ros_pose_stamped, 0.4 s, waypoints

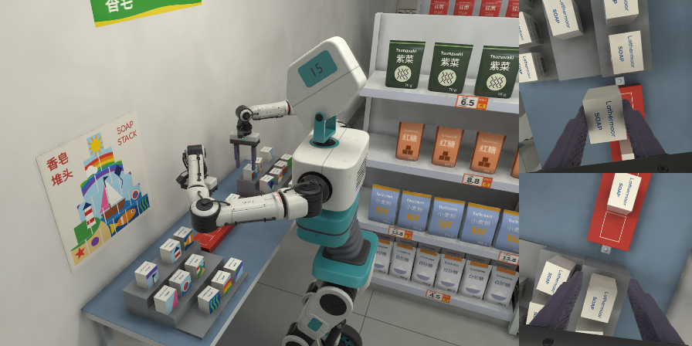R 502 -252 177, 0 1 -100, 100 10 0, 66. L 469 192 188, -1 0 -100, 100 -2 -1, 46. Base. Camera -263 1269 1059, 37 -80 -48, -91 -41 -2
right_pose: {position: {x: 0.5022, y: -0.2520, z: 0.1766}, orientation: {x: -0.672, y: -0.740, z: -0.004, w: 0.002}}
right_gripper: {position: 0.0656}
left_pose: {position: {x: 0.4690, y: 0.1917, z: 0.1880}, orientation: {x: -0.714, y: -0.700, z: 0.003, w: 0.003}}
left_gripper: {position: 0.0456}
base: {forward: 0.0000, left: 0.0000, turn_left: 0.000}

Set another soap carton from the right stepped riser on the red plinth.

right_pose: {position: {x: 0.5034, y: -0.3476, z: 0.1862}, orientation: {x: -0.647, y: -0.763, z: 0.001, w: -0.001}}
left_pose: {position: {x: 0.4986, y: 0.1518, z: 0.1167}, orientation: {x: -0.714, y: -0.700, z: 0.001, w: 0.000}}
left_gripper: {position: 0.0395}
